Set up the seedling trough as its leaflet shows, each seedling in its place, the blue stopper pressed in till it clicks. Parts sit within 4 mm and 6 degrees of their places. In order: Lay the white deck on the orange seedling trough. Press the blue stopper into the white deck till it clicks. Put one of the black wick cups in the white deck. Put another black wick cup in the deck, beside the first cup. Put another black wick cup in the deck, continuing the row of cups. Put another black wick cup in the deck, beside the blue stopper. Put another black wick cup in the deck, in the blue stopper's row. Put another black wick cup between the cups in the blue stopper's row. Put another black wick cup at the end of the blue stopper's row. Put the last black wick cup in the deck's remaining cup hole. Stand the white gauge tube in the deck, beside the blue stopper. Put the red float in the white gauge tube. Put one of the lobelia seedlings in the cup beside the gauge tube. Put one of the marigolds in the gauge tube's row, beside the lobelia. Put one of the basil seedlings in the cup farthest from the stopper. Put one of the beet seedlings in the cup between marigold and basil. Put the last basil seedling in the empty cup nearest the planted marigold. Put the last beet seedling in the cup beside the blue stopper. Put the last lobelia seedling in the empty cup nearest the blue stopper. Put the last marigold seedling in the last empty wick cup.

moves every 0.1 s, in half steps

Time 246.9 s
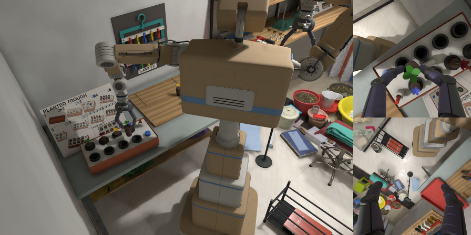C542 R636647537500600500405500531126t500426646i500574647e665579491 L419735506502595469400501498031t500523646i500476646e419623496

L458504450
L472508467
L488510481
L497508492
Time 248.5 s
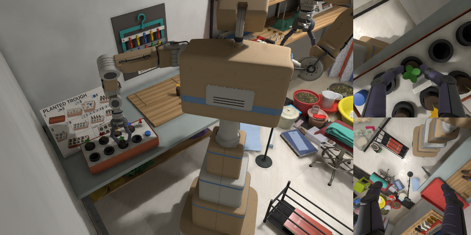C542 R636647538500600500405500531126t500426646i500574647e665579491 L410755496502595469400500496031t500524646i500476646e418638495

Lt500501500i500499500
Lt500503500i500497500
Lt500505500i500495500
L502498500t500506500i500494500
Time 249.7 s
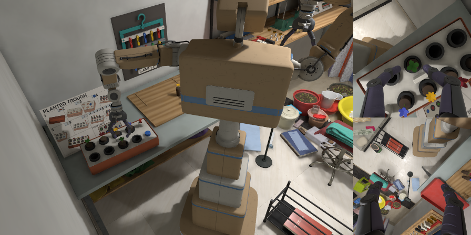C542 R636647538500600500405500531126t500426646i500574647e665579491 L411741497501595469400500497048t500532646i500467647e420628492

L541440560502508500500
L553474577502510498500
L562494588502510498500
L564502587502510500500e482528569
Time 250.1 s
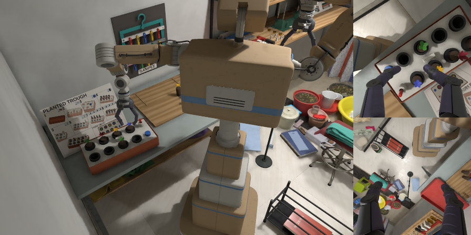C542 R636647538500600500405500531126t500426646i500574647e665579491 L422733513499596471400500503049t500533646i500467646e418625499

L566506583504510500500e486534574
L568506583504512500500e489532584
L568504581504512498500e499532595
L570504581504510498500e505532598
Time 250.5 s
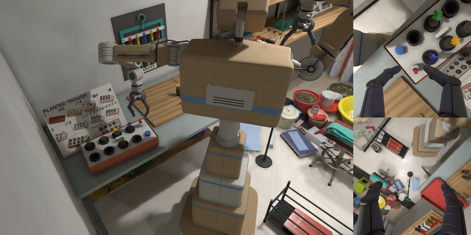C542 R636647538500600500405500531126t500426646i500574647e665579491 L435735531497596473401500512049t500533646i500467646e416632517

L572506580504510500500
L571506578504510500500
L573506576502512500500
L577504578504512498500
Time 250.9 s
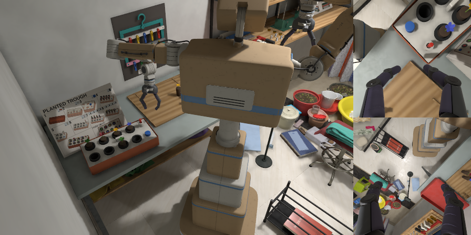C542 R636647538500600500405500531126t500426646i500574647e665579491 L450737549495597476402500519049t500533646i500467646e420638540

L575504574504510498500
L579504574504510500500
L579506572504512500500
L579506572504512500500e568512583
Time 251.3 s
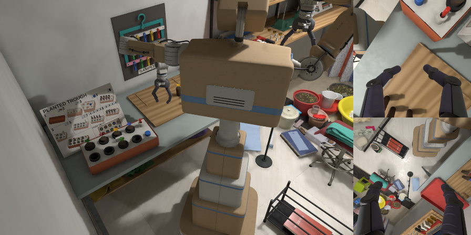C542 R636647538500600500405500531126t500426646i500574647e665579491 L467739565494597478404500527049t500533646i500467646e432644559

L580504567504512498500e575504578
L580504567504510500500e581496573
L584504567504510500500e588494568
L584504567504512500500e593496560
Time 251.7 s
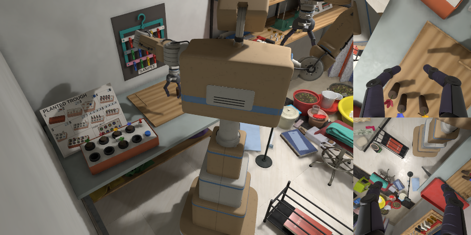C542 R636647538500600500405500531126t500426646i500574647e665579491 L483740580493598480406500535049t500533646i500467646e448644575

L586504567504512498500e594498552
L583506561504510498500
L579506555506510497500
L572506550506510499500
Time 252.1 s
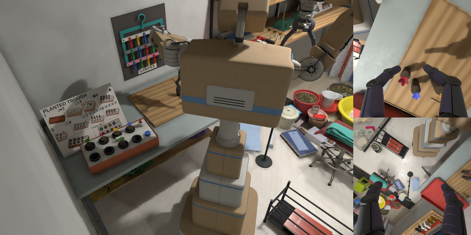C542 R637647538500600500405500531126t500426646i500574647e665580491 L501742594493598483409501542049t500533646i500467646e468644584

L557508538504508500500
L539508524
L519508510502502498500
L504508502
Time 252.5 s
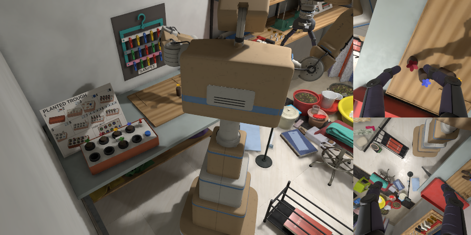C542 R637647538500600500405500531126t500426646i500574647e665580491 L510744601492598484411501546049t500533646i500467646e479646586

L498504498
hold
hold
hold
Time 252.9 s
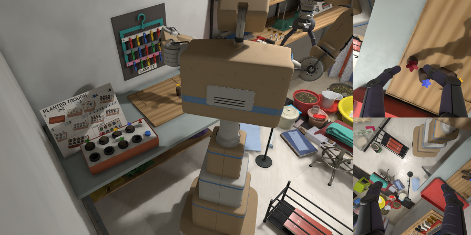C542 R637647538500600500405500531126t500426646i500574647e665580491 L510745601493599484411501546049t500533646i500467646e479647586

hold
hold
L496496498
hold
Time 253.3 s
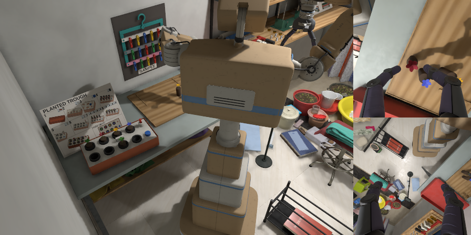C542 R637647538500600500405500531126t500426646i500574647e665580491 L510745601493599485411501546049t500533646i500467646e478647586

hold
L500498496
hold
L500508496
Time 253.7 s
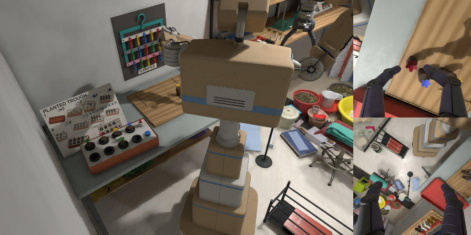C542 R637647538500600500405500531126t500426646i500574647e665580491 L510745601493599485411501546049t500533646i500467646e478647586

L502528496500502502500
L502536496
L502524498
L500520498
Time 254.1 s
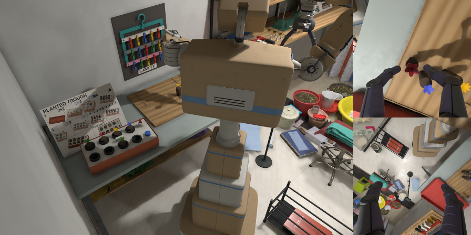C542 R637647538500600500405500531126t500426646i500574647e665580491 L510751601492598484412500547049t500533646i500467646e481651586

L500532496
L500538496t500495500i500505500
L500528498
L500516498
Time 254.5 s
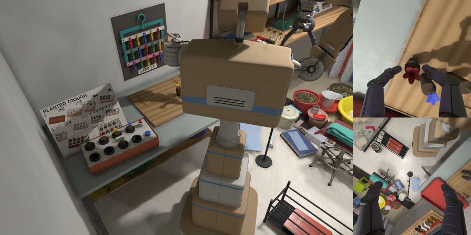C542 R637647538500600500405500531126t500426646i500574647e665580491 L510759601492598484412500547043t500530646i500470646e484655585

Lt500495500i500505500
Li500505500
Lt500496500
Lt500495500i500505500
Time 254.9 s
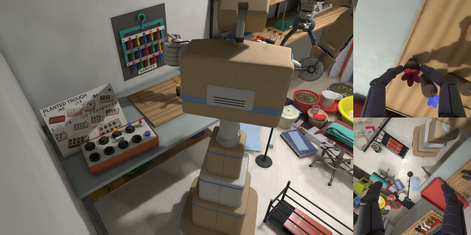C542 R637647538500600500405500531126t500426646i500574647e665580491 L510760601492598485412500547034t500525646i500474647e484656585

Lt500497499i500504499
Lt500493498i500512497
L498492498t500489496i500519494
L498484498t500488496i500520493
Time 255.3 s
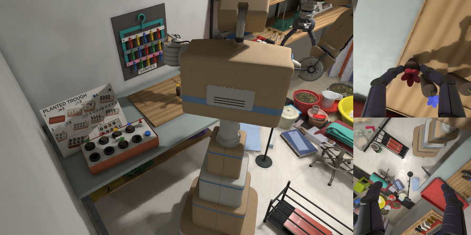C542 R637647538500600500405500531126t500426646i500574647e665580491 L510759601492598485412500547031t500524646i500476646e484656585

L498464498t500486495i500520493
L498440496
L481422496t500486496e466448506
L455420493e448442500
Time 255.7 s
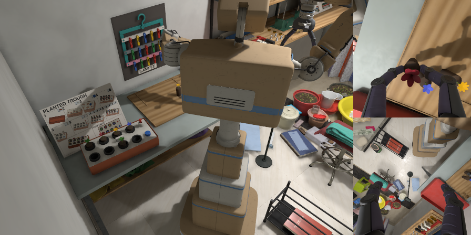C542 R637647538500600500405500531126t500426646i500574647e665579491 L509748601492599485412500547030t500524646i500477646e478648586

L430430488
L412446484
L401464479e419464475
L396476474e420470469
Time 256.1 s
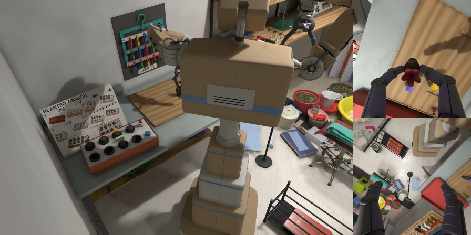C542 R637647538500600500405500531126t500426646i500574647e665579491 L494738599492599485412500547030t500523646i500477646e461639582

L398484467e421480463
L399486463
L403488457
L406488452
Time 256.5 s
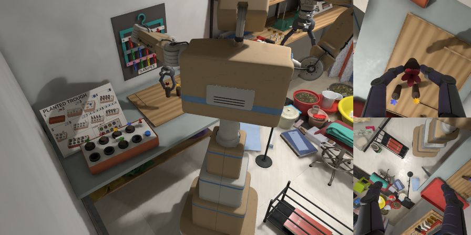C542 R636647538500600500405500531126t500426646i500574647e665579491 L470734590492599485412500547030t500523646i500477646e443636571

L411490446
L414490437
L420488431
L427488424
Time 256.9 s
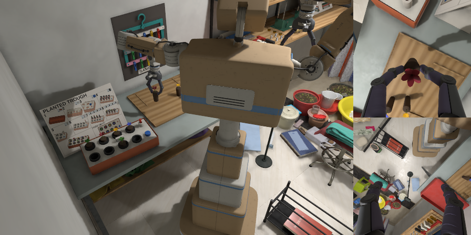C542 R636647538500600500405500531126t500426646i500574647e665579491 L451733578492599485412500547030t500523646i500477646e427637554

L432488417
L442490414
L447490409e467502401
Re500500504 L453490403e477484400
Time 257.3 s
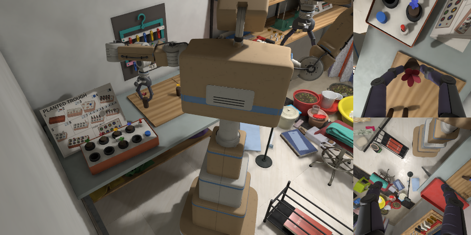C542 R636647538500600500405500531126t500426646i500574647e665579491 L438731560492599485412500547030t500523646i500477646e418639531

Re498502504 L460488400e485466403
L468488397e491452404
L476488396500498500500e503442417
L480488394e511440418
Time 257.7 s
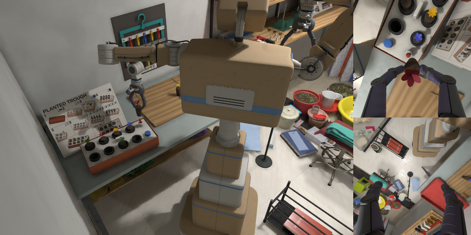C542 R636647538500600500405500531126t500426646i500574647e665580491 L431730541492599485412500547030t500523646i500477646e416629511

L484492395
L490498394
L496508398500500500500
L502520409
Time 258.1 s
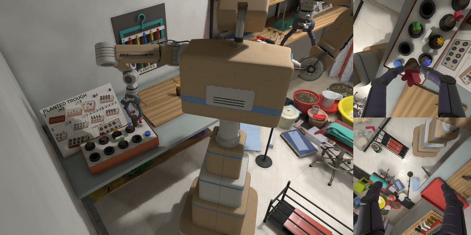C542 R636647538500600500405500531126t500426646i500574647e665580491 L428730516492598485411500546030t500523646i500477646e421621492

L502530433e515504456
L501534458e504510483
L502528480
L501518494
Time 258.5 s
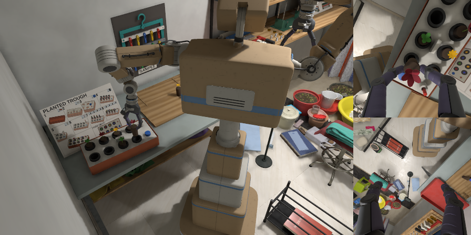C542 R636647537500600500405500531126t500426646i500574647e665579492 L428737507492599485411500546030t500523646i500477646e423623487

L502508498
hold
hold
hold
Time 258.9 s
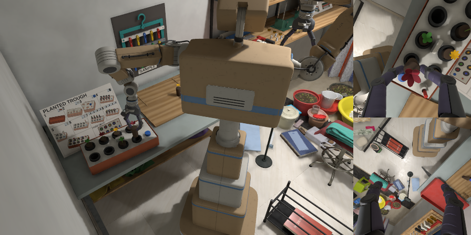C542 R636647538500600500405500531126t500426646i500574647e665579492 L428738506492598485411500546030t500523646i500477646e422624487

hold
hold
L504498500
hold
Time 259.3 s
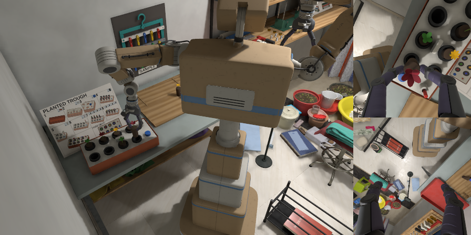C542 R636647538500600500405500531126t500426646i500574647e665579492 L428738507492598485411500546030t500523646i500477646e422625487

hold
hold
L502512496
L502530496
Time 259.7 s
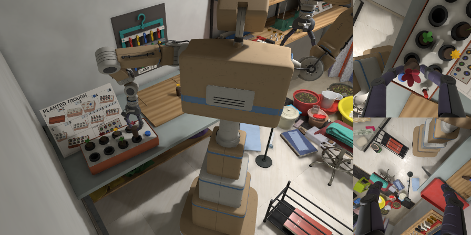C542 R636647538500600500405500531126t500426646i500574647e665579492 L429739506492599485411500546030t500523646i500477646e422626487

L502546496
L502552498e493550507
L500552498e496550502
L502542498e501544492
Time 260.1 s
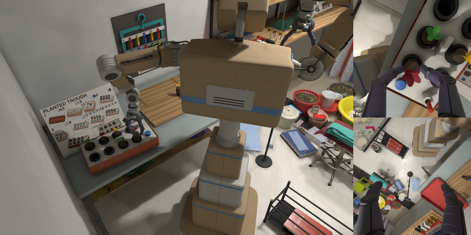C542 R636647538500600500405500531126t500426646i500574647e665580491 L428750506492598485411500546030t500524646i500477646e421635489

L502526498e510540479
L502514498t500490497i500515496e515536472
L502506498t500496499i500505499
L502502498t500501500i500499500
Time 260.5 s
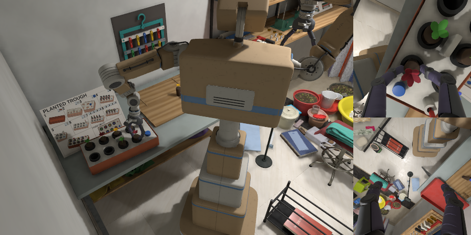C542 R636647538500600500405500531126t500426646i500574647e665579491 L429755506492599485411500546031t500524646i500476646e423642484

Lt500503500i500497500
Lt500505500i500495500
Lt500506500i500493500
Lt500505500i500492500
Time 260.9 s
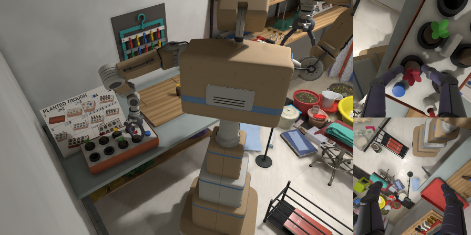C542 R636647538500600500405500531126t500426646i500574647e665579492 L429755506492598485411500546039t500529646i500473646e423642485

Lt500502500i500492501
L502496498i500495501
L502484498i500500501
L502468498i500502500
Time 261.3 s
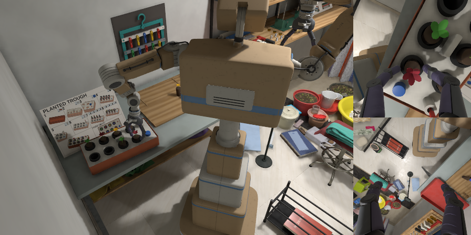C542 R636647538500600500405500531126t500426646i500574647e665579492 L429755506492598485411500546048t500531646i500466647e423642484

L500446498i500503500
L500426504500502500500t500502500i500500499
L498410520500508500500
L495412543500516500500i500499500
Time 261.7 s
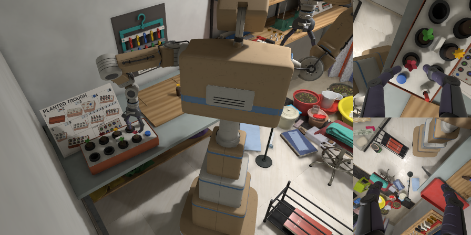C542 R636647537500600500405500531126t500426646i500574647e665579492 L428740508491599485413499548048t500533646i500468646e422629485

L490442572498526500500
L489474596496534502500
L490496608496538502500
L494506609498540502500e481532601
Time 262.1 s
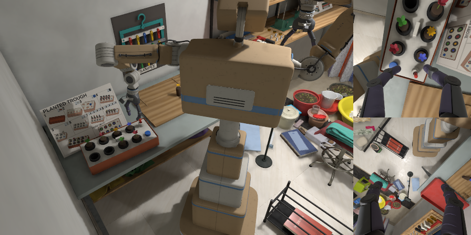C542 R636647538500600500405500531126t500426646i500574647e665579491 L426732527487598486426500567049t500533646i500467647e418626503

L500508611498540502500
L504508608500540502500
L512508605500538502500
L518506603500538504500
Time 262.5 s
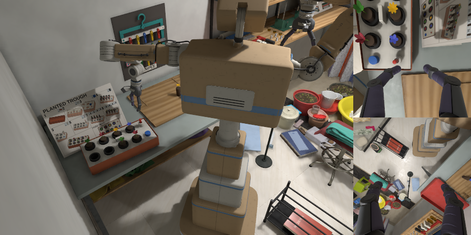C542 R636647538500600500405500531126t500426646i500574647e665580491 L426735550483598489448500585049t500533646i500467647e416632523

L526506606500540504500
L534508603500540504500
L541508598500538504500
L549506593500538504500
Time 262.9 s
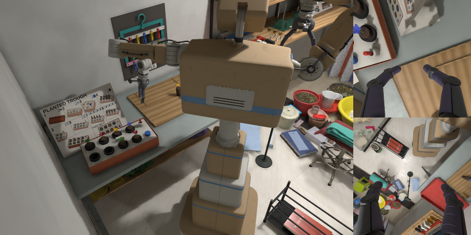C542 R636647538500600500405500531126t500426646i500574647e665580491 L432737573478597494475500597049t500533646i500467647e421639542

L559506590500538504500e546522587
L566506585500538504500
L575506580502540504500
L583508571502540502500
